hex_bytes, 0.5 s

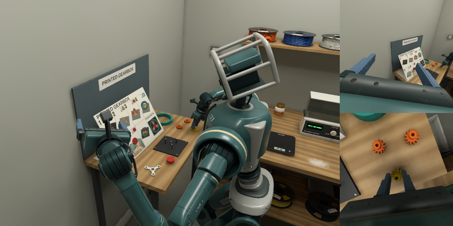R 175 794 1342, -23 96 18, 60 0 80, 30. L -193 381 636, -39 7 92, 90 24 36, 110. Base. Camera 1653, 1 47 88, 100 -3 0

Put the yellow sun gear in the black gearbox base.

7FA8028177F4802821FFB800800800800800800000800800800
